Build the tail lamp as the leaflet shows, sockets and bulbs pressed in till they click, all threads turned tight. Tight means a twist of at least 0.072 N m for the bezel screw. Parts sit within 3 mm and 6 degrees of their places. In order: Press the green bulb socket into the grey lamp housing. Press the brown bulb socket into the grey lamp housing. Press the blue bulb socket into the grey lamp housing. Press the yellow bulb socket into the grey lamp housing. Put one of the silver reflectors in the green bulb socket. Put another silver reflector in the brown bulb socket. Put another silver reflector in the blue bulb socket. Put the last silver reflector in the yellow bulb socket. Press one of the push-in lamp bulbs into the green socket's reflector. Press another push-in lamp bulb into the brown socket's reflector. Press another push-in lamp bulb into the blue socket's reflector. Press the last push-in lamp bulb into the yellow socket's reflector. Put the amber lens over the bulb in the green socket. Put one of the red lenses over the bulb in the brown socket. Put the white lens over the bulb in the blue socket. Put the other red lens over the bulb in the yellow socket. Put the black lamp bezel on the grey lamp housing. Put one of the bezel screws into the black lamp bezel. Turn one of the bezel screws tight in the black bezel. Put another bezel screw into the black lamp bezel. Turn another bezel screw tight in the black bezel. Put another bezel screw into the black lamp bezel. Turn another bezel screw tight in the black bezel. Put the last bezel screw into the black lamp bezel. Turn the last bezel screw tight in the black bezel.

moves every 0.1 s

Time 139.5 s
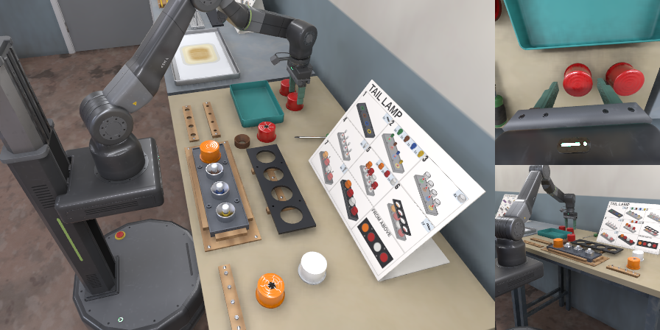C543 R545681530500600500476500597075e470577500

R499507500
hold
hold
R499499499500500500477
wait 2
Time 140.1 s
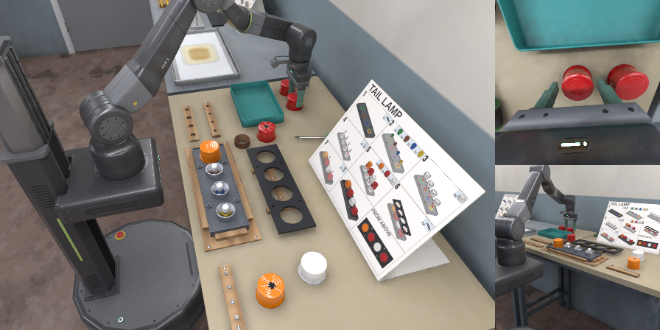C543 R545683530500600500476500597075e470578500

hold
hold
hold
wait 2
R499485498500500500495
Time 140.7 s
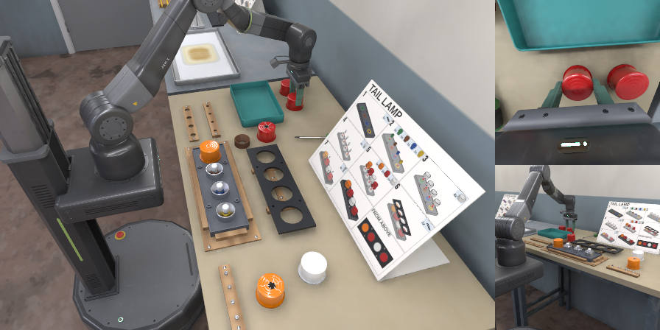C543 R545683530500600500476500597057e470578500

R498470496
R492458489
R485456481
R477464469
